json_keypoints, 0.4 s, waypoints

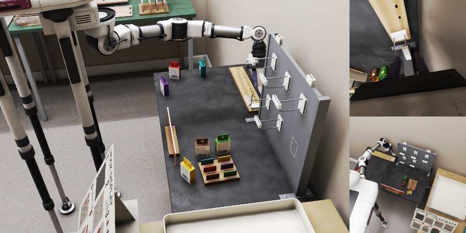R 901 -115 853, -7 -49 -87, 99 -15 0, 38. Base. Camera 211 -1351 1769, 17 76 -62, 97 -26 -5
{"arm": {"points": [910.1, -55.3, 957.2, 872.6, -110.4, 853.3, 929.8, -118.8, 853.2]}, "base": [0.0, 0.0, 0.000]}

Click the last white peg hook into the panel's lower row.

{"arm": {"points": [906.2, -71.0, 928.0, 868.8, -126.2, 824.1, 926.0, -134.5, 824.0]}, "base": [0.2, 0.0, 0.000]}
